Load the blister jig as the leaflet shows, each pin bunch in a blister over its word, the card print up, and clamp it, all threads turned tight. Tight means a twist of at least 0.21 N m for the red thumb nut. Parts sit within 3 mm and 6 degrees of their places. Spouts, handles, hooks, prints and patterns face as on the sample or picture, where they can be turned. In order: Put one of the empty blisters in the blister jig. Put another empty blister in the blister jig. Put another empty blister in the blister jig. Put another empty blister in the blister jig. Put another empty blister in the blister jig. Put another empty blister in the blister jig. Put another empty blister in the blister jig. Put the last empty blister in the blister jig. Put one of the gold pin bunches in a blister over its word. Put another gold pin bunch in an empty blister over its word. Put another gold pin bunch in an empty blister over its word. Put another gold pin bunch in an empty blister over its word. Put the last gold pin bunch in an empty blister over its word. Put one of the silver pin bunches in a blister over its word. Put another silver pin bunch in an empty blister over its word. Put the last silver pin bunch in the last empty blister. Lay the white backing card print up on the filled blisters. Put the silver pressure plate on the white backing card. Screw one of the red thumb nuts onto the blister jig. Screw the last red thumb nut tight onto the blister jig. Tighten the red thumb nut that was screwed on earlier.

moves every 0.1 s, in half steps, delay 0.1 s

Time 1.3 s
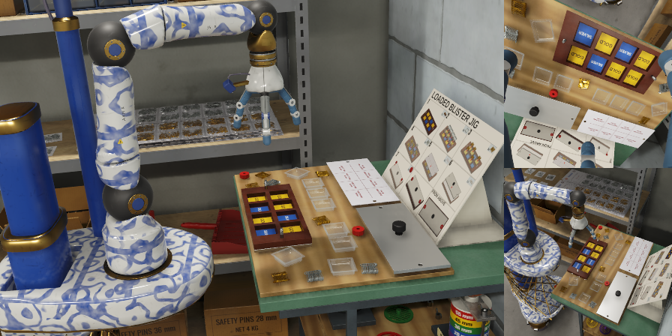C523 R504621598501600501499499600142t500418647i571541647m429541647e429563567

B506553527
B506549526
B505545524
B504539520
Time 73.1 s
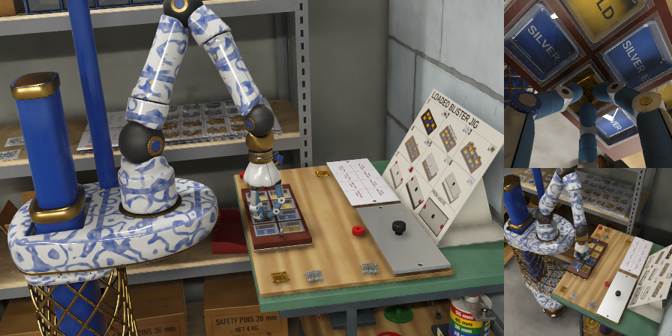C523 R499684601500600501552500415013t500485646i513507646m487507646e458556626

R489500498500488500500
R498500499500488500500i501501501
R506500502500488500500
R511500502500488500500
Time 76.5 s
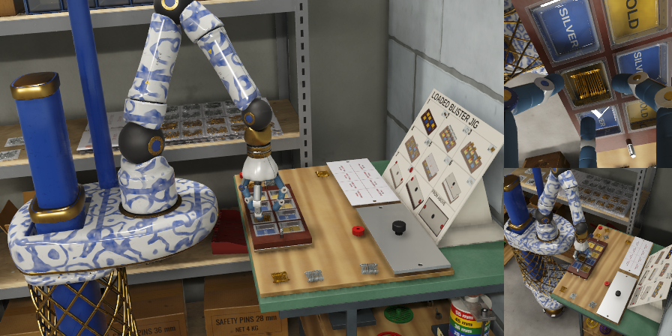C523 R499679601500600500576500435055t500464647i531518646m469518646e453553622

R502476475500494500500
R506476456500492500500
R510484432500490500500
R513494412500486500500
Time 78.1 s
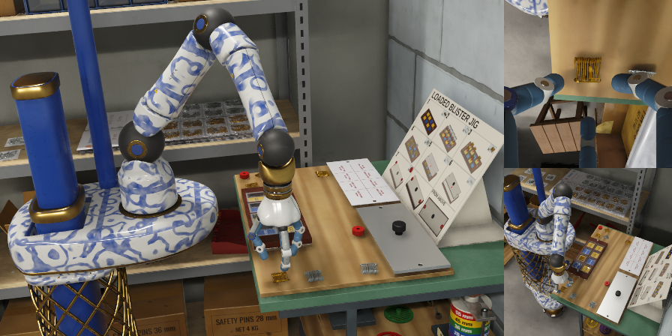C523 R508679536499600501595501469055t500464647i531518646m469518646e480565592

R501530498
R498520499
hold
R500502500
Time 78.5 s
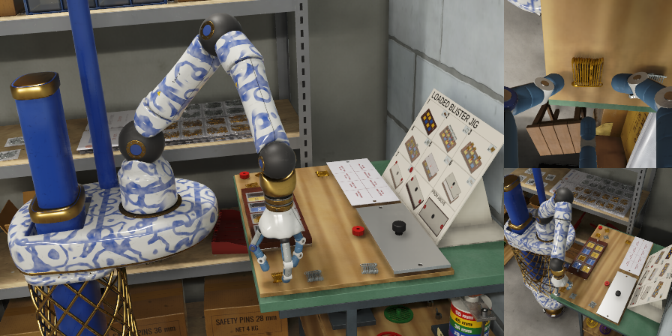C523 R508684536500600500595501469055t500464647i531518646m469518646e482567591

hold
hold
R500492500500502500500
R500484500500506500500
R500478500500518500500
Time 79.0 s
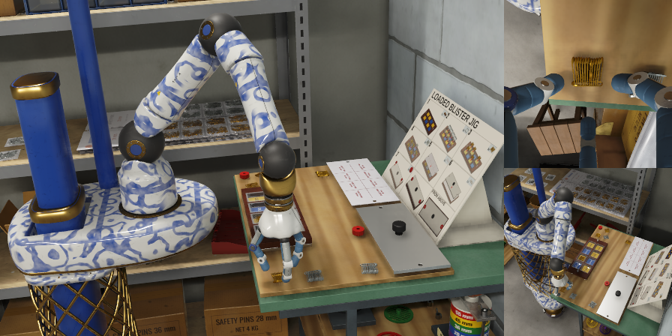C523 R508682536500600500594500467055t500464647i531518646m469518646e481567591

R500478500500532500500
R500486500500546500500
R500494500500556500500e515508520
R500498500500562500500
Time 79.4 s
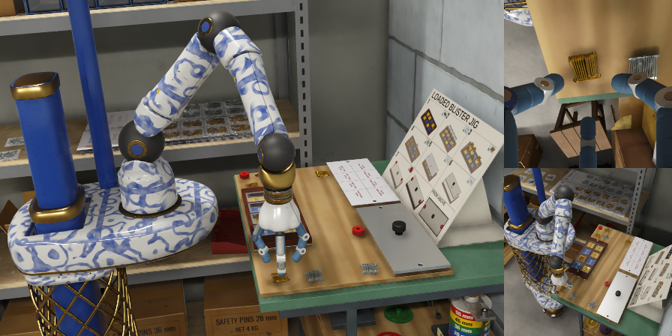C523 R508679536500600500580500439055t500464647i531518646m469518646e482567594

R500500500499564502500
R500500500499564502500
R500500500498562499500
R500500500498564499500
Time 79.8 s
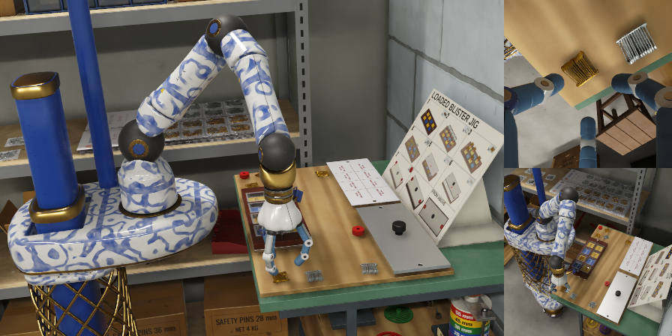C523 R508679536500600500544500410055t500464647i531518646m469518646e485569598

R498500499500564500500
R500500500500562500500e518520517
R501500498500562500500
R500500500500564500500
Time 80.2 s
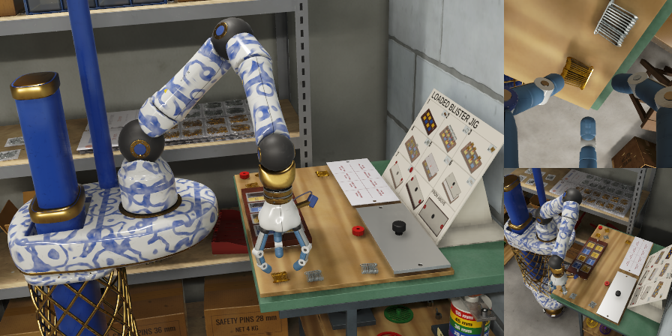C523 R508679536500600500498500400055t500464647i531518646m469518646e489573601

R498500499500564500500
R498500499500562500500
R500500500500562500500
R500500500499562502500e519522518
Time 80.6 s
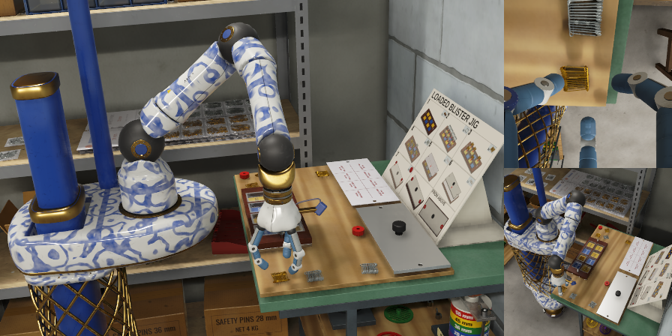C523 R508679535500600500453501412055t500464647i531518646m469518646e492576604

R500504500499558502500
R500512500500546500500
R498518499500532500500
R500520500500518500500
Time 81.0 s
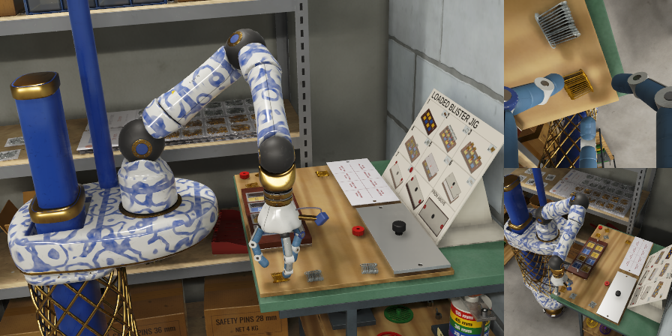C523 R508681535500600500426500433055t500464647i531518646m469518646e495580606

R500518500
hold
hold
hold
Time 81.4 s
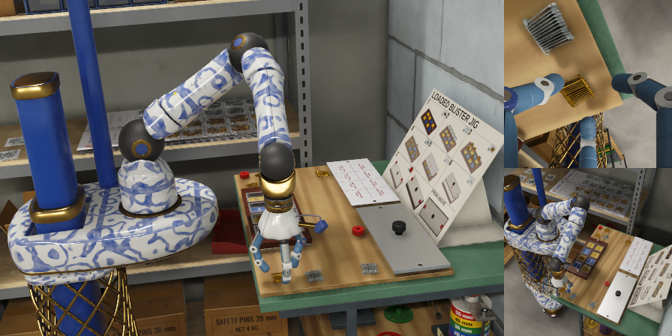C523 R508684535500600500424500435055t500464647i531518646m469518646e496581605

R500504500
R500510500500498500500
R500516500
R500520500500498500500
R500520500
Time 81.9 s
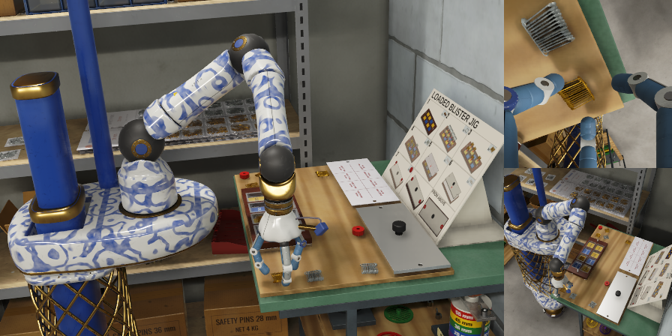C523 R508686535500600500425500434055t500464647i531518646m469518646e497583604

R500516500498498499500t500503500i498499500m502499500
R500512500t500508500i493496500m507496500
R500506500t500512500i490494500m510494500
Rt500511500i490494500m510494500
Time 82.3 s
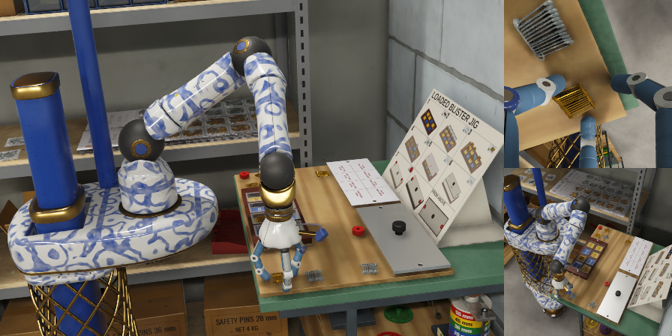C523 R508690536500600500425500434047t500469647i527516647m473516646e498584604

R500502500t500501499i498499499m500500499
Ri498499498m500499498
hold
Rm500498499
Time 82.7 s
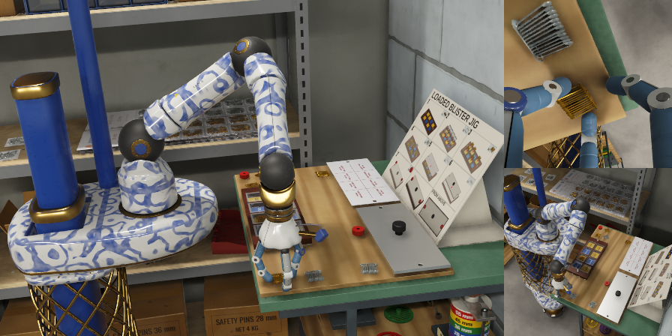C523 R508690535500600500425500434043t500472646i526515647m475516646e498584604

Rm500498500
R500498500
R500496500
R500496500i498500500
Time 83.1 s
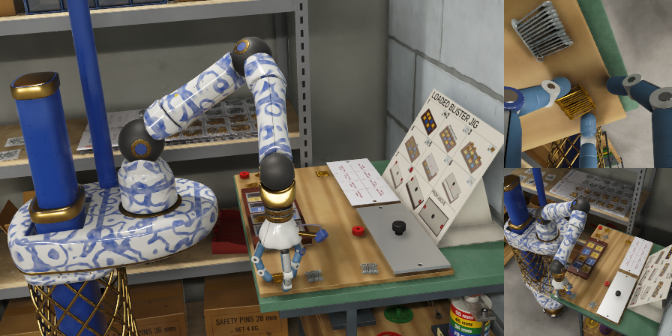C523 R508689535500600500425500434043t500471646i525515646m474515646e498584604

R500494500i499499500m502499500
R500486500t500501500
R500476500e494494508
R500458500i499499500e489486512
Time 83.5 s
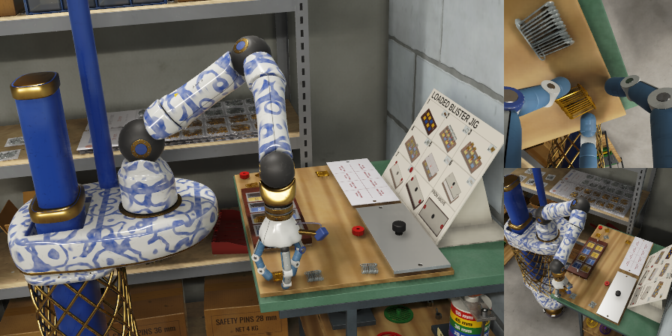C523 R508687535500600500425500434042t500471646i524514646m475515646e497582605

R501444503502496501500t500502500m502498500e483476515
R500446510502486501500e477472516
R502460518500472500500i499500500m502498499e476472518
R504476527500456500500t500502500m503497499
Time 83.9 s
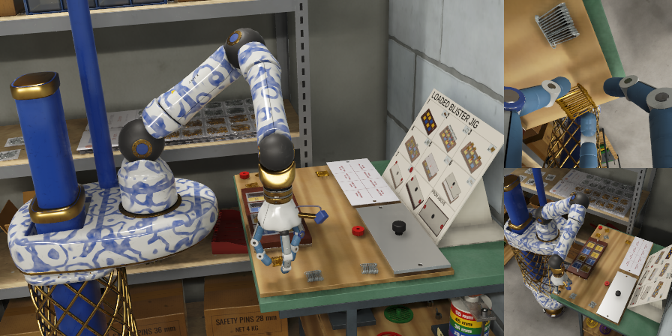C523 R509677537500600500430500428040t500472647i523513646m475515647e492577608

R505488535500444500500
R507498539502438501500t500503499
R506500541502436501500
R506500541500436500500
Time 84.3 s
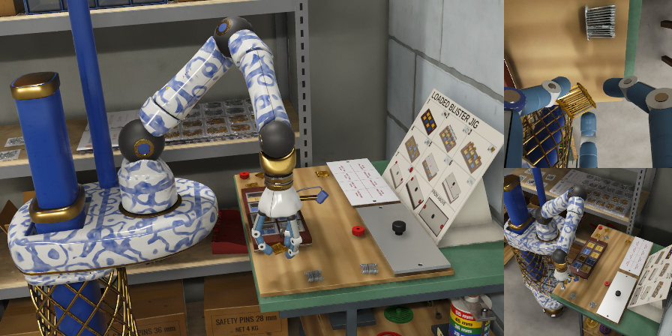C523 R510675544500600500465500406040t500472647i523513646m475515646e486571611

R505498542500436500500e472476513
R505500542502436501500e473480511
R506500541502436501500e474480506
R506500541503436499500e472478505
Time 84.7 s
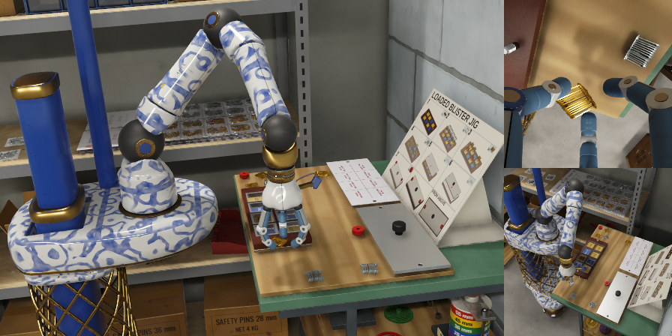C523 R511675553500600500512500401039t500472646i522513646m475515647e480566613

R506498541501434498500
R506500541500434500500
R506500541502436501500
R506500541502436501500
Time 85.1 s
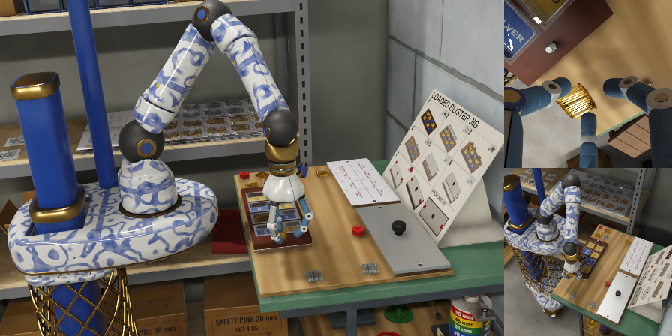C523 R512675562500600500557500418039t500472646i522513646m475515647e474561614

R504500541500436500500
R505498542500436500500
R506498541503436499500e482488502
R506500541503436499500
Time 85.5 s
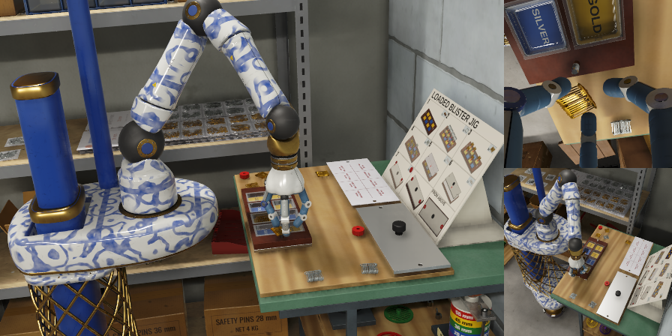C523 R513675571500600500588500453039t500472646i522513646m475515647e469558614

R506500541500436500500
R506500541500436500500
R506500541500436500500
R506500541502434501500
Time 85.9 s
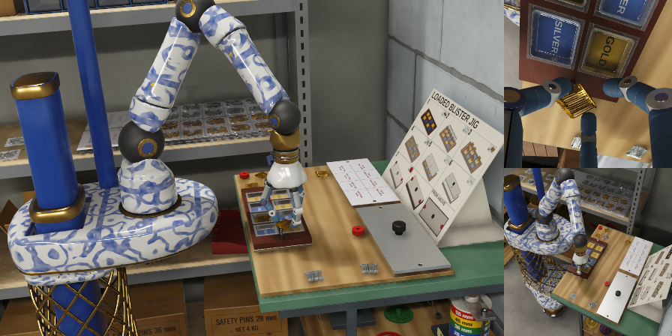C523 R515675579500600500600500499039t500472646i522513646m475515647e466556613

R506500541502436501500
R506502538501440498500
R504506537501444498500
R503514528500456500500
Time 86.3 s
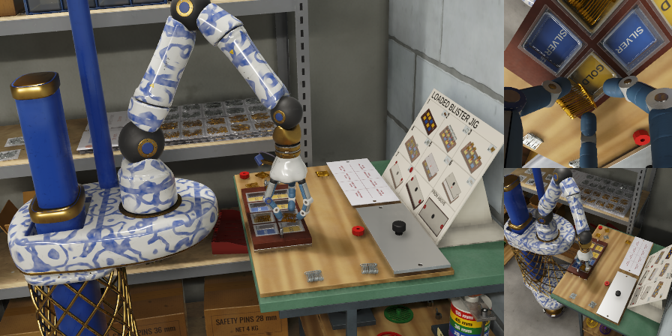C523 R516675588500600500590500544039t500472646i522513646m475515647e464555613

R502522518502472501500
R502522508502486501500
R499518502
R500510500
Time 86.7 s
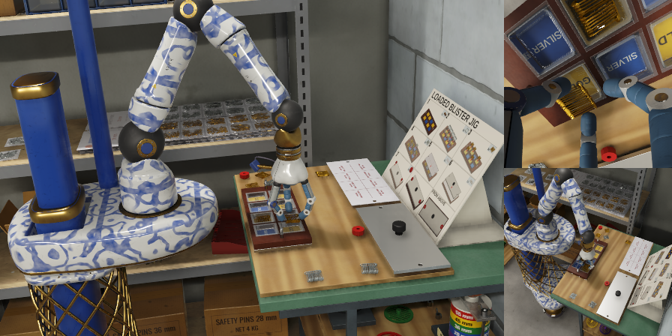C523 R516679591499600500580500560039t500472646i522513646m475515647e467557613

hold
hold
hold
R498502499
R497504498
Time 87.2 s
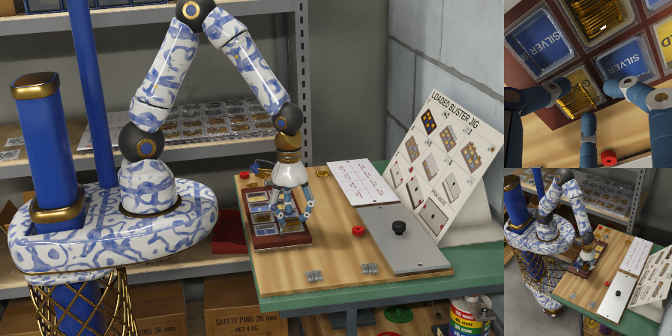C523 R516680591500600500580500560039t500472646i522513646m475515647e467557613

R497506498
R498506499
R498504499
R500502500498500499500t500501500m502497499
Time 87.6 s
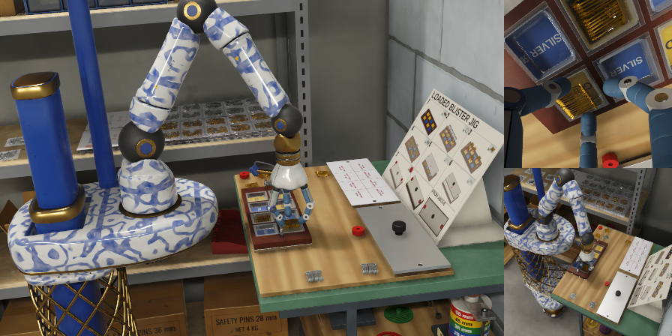C523 R516682591499600500580500560039t500472646i522513646m475515647e468557613

R500502500m501499500
Rt500499500m499500500
Rt500499500i501501500m499501500
Rt500498500i502501500m498501500
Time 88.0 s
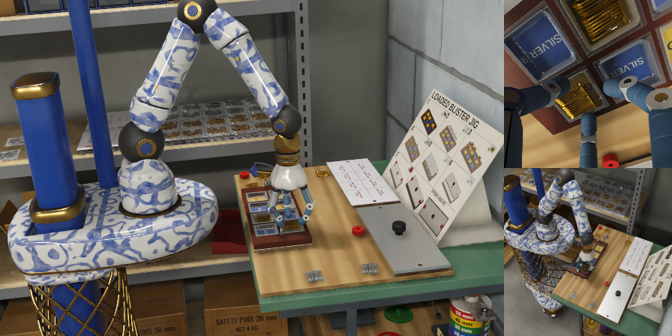C523 R516682591500600500580500560041t500471647i523513646m475516647e468557613

Rt500497500i503502500m498501500
Rt500494500i506503500m495503500
Ri506503501m496502500
Ri505503501
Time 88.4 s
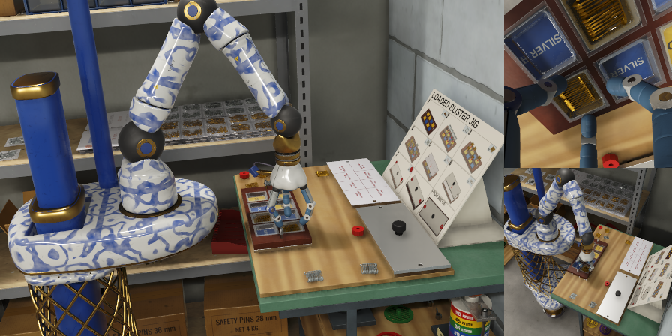C523 R516682591500600500580500560052t500465647i528516646m471518647e468557613

Rm498500500
Ri502501500
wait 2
R500488500
R499476502
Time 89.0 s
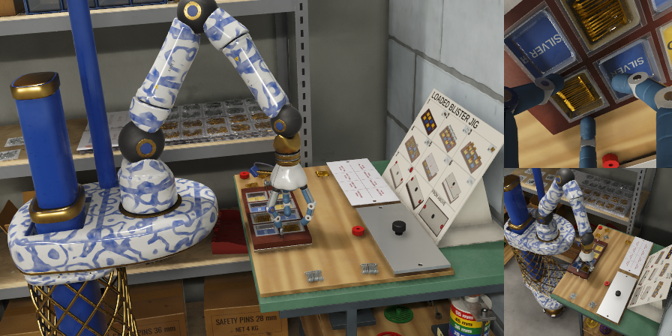C523 R516682591500600500580500560056t500464647i531518647m469518647e467557613

R495466514502500501500
R490462529504498501500t500503500i498499500m503498500
R482470555504498501500t500503499i497498499m504498499e457482510
R473484579506498502500t500502500i498499500m502499500e461486515
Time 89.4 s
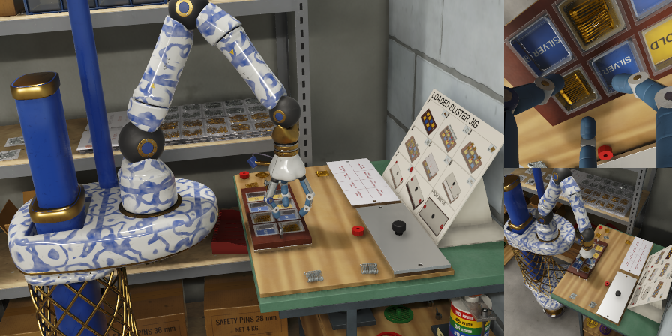C523 R514675595500600502580499560053t500466647i530517647m470517647e459553613

R470494594509496501500e465490513
R467498599511496502500
R466500600511496502500
R467500603511496502500
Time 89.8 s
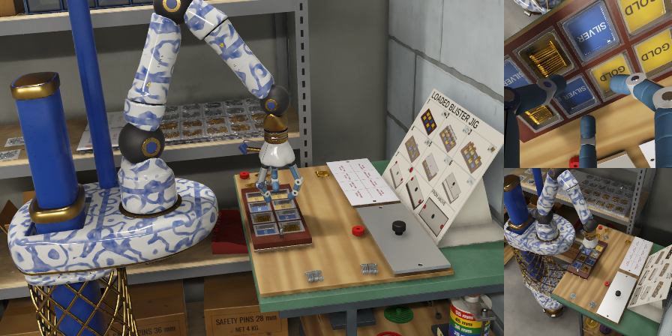C523 R507673615499600507578496562051t500467647i529517647m471517647e452551616

R467498603511496502500
R465500602511498502500
R465500602512498501500
R468500601513496502500
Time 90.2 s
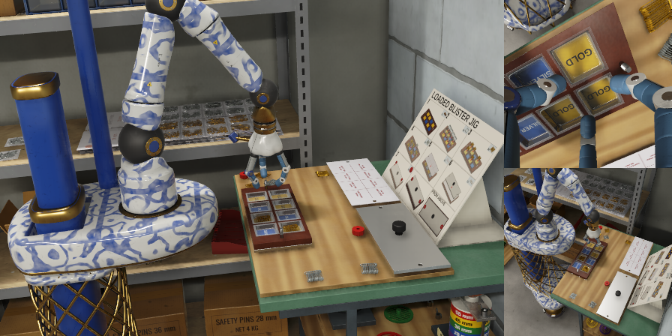C523 R500674637497599514577493564051t500467647i529517647m471517647e448551618

R468500601512496503500
R470502598511496502500
R473510583509496501500
R479520563509498501500
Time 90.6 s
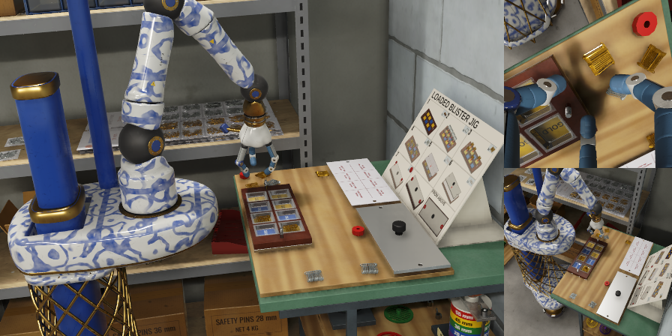C523 R493674659496598520575490565051t500467647i529517647m471517647e448552623

R489532538
R497538515e523516530
R501532503
R500522500
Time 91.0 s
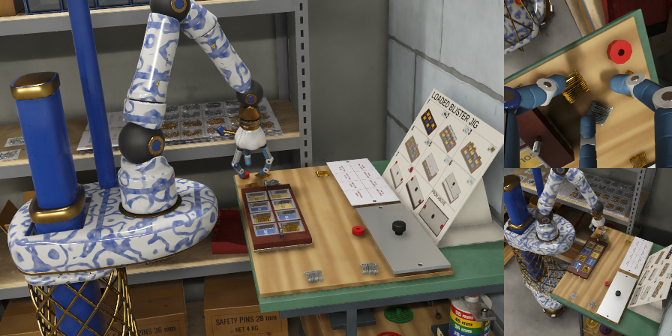C523 R491681666495597523575488565051t500467647i529517647m471517647e452554629

R500512500
hold
hold
hold
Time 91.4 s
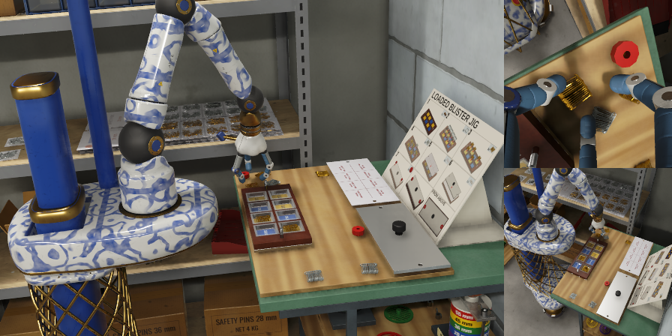C523 R491683666495597523575488565051t500467647i529517647m471517647e453555630

R500502500504498501500
R500508500506496502500
R499516502508494503500
R499520502508494503500
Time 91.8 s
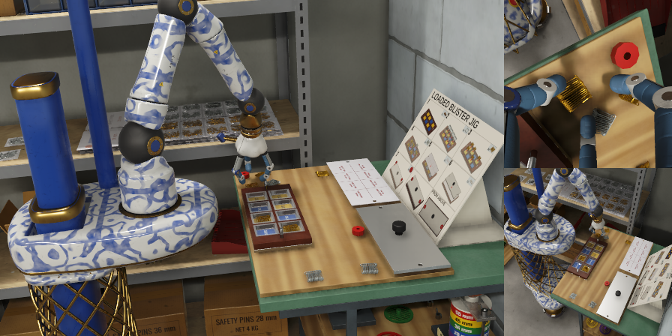C523 R491685666493596527573486567051t500467647i529517647m471517647e456556629

R499518502506496502500
R498516499504498501500t500503500i498499500m503498500
R498510499t500509500i493496500m508496500
R500506500t500509500i492495500m508495500
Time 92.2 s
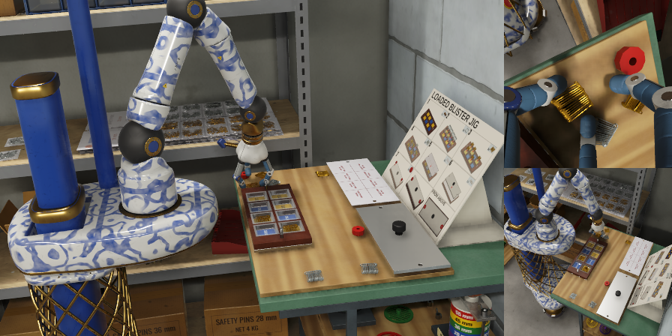C523 R491688666492595530572485568045t500470647i527516647m474516647e460558629

Rt500503499i496498499m504497499
R499504502
hold
hold
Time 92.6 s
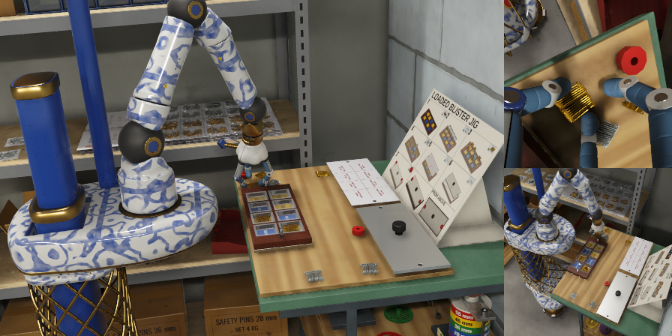C523 R491688666492595530572485568040t500472646i523513646m476516646e460558629

hold
R500500500
hold
R500498500
hold
R500496500m501497499
R500492500
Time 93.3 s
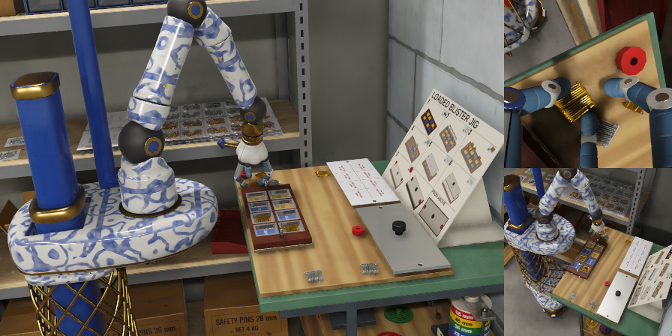C523 R490688666492595530572485568040t500472646i523513646m476515646e460558629

R500490500
hold
R500498500
hold
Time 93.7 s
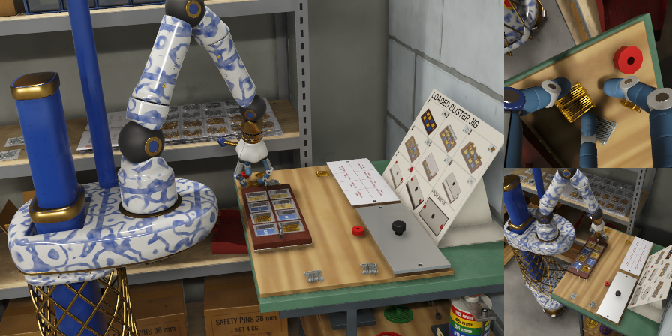C523 R490687666492595530572485568040t500472646i523513646m475515646e459557629

hold
R500496500
R500490500
R500484500
R500476500
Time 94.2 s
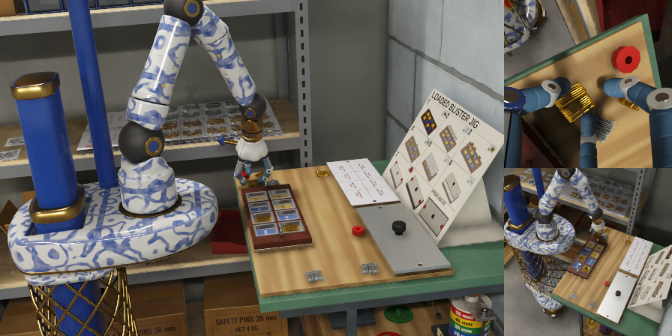C523 R490685666492595530572485568040t500472646i523513646m475515646e457556628

R499462497
R501450491
R504452473500504500500
R506464451500506500500
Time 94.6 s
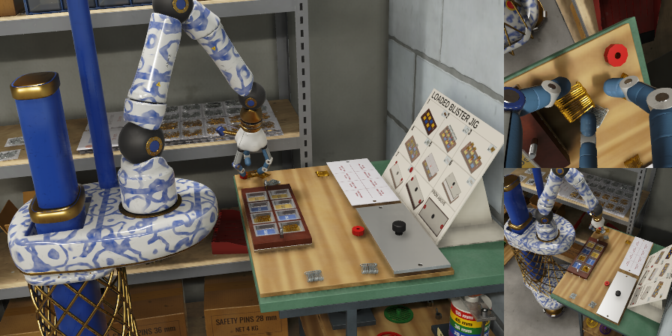C523 R491676664493595530573484567040t500472646i523513646m475515646e451552623

R509480426500508500500
R510492410500510500500
R510502407499512502500
R509508415499512502500
